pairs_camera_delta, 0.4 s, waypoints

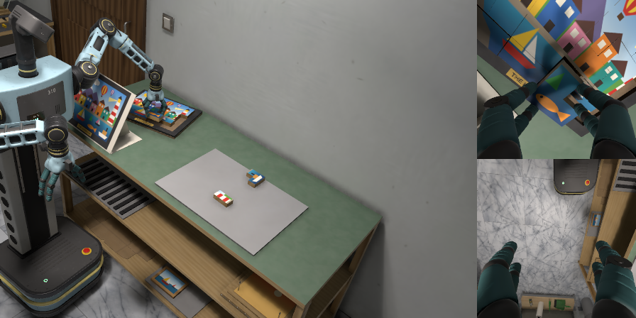R -572 85 1445, -15 79 59, 56 -43 71, 112, tips 19 -66 131, 19 66 131, -19 66 131, -19 -66 131. L -430 -241 2276, -15 79 60, 93 -10 36, 55, tips 18 35 131, 19 -36 131, -19 -36 131, -19 36 131. Base. Camera 1301, 15 -79 -59

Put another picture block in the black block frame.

R: position x=+0 y=+0 z=+0 | L: position x=+2 y=+6 z=+3 grip=-15 thumb thumb_x=+0 thumb_y=-7 thumb_z=-1 index index_x=+0 index_y=+13 index_z=-2 middle middle_x=+0 middle_y=+14 middle_z=-2 ring ring_x=+0 ring_y=-14 ring_z=-2
